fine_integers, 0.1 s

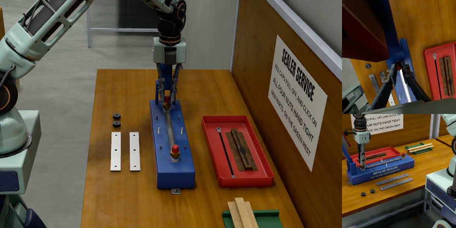R 462 347 119, 0 7 -100, 100 0 0, 16. Base. Camera 324 -1057 806, 9 88 -47, 100 -9 4
46223,34672,11933,-21913,-21898,-770,1632,0,0,0

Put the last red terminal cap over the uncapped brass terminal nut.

46224,34672,11433,-21908,-21898,-768,0,0,0,0
